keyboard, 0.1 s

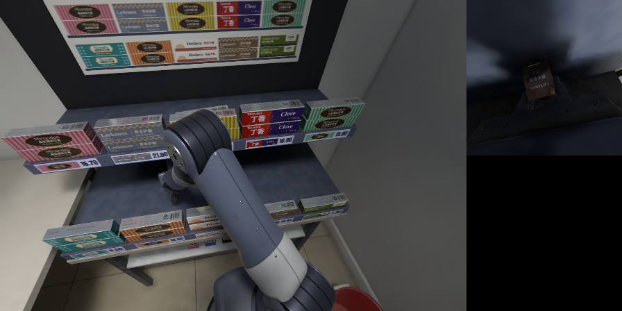R -263 655 534, -32 65 70, -91 -1 -40, 37. Base. Head -10 46. Camera 693, 0 72 70, 100 0 0

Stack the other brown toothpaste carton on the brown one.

> d11 r12 s9 k1 e1 x37
